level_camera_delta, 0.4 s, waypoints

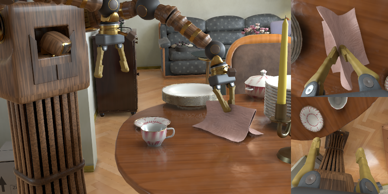R -117 216 1159, 0 100 0, -69 0 -72, 100. L 279 374 1217, 19 93 -33, -86 -1 -51, 2. Camera 450, -1 26 97, 100 4 0

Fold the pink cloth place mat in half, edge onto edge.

R500500499500500500500 L541448529501499500501
